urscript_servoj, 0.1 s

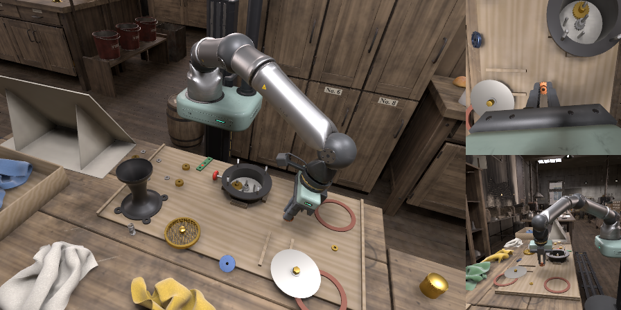R joints -36 65 31 52 -39 82 -34, 513 464 58, 4 -26 -97, -99 -13 0, 13. Torso joints 538. Camera 1011 462 610, -74 -24 -62, -36 93 6
servoj([-0.6201, 1.1363, 0.5460, 0.9033, -0.6846, 1.4296, -0.5904])
rq_move(225)
set_torso([0.538])

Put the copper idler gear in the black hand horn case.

servoj([-0.5746, 1.0204, 0.5590, 1.0548, -0.6575, 1.4121, -0.5481])
rq_move(255)
